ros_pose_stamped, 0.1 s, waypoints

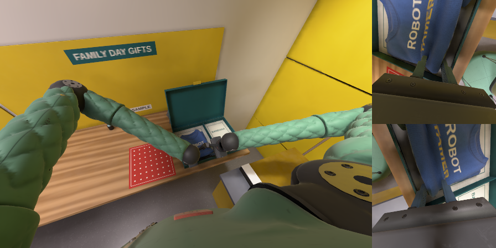R 458 -295 37, 37 18 -91, 93 -3 37, 37. L 457 -162 38, 37 -17 -91, -93 -4 -37, 36. Base. Head -18 48. Camera 136 -31 723, 63 -20 -75, -31 -95 0
right_pose: {position: {x: 0.4582, y: -0.2948, z: 0.0371}, orientation: {x: 0.689, y: 0.694, z: 0.196, w: 0.069}}
right_gripper: {position: 0.0366}
left_pose: {position: {x: 0.4566, y: -0.1624, z: 0.0381}, orientation: {x: -0.696, y: 0.688, z: -0.194, w: 0.073}}
left_gripper: {position: 0.0359}
base: {forward: 0.0000, left: 0.0000, turn_left: 0.000}
head: {pan: -0.313, tilt: 0.836}

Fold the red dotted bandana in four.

right_pose: {position: {x: 0.4583, y: -0.2950, z: 0.0419}, orientation: {x: 0.699, y: 0.704, z: 0.127, w: 0.002}}
right_gripper: {position: 0.0365}
left_pose: {position: {x: 0.4564, y: -0.1619, z: 0.0420}, orientation: {x: -0.705, y: 0.698, z: -0.126, w: 0.004}}
left_gripper: {position: 0.0388}
base: {forward: 0.0000, left: -0.0003, turn_left: -0.001}
head: {pan: -0.322, tilt: 0.834}
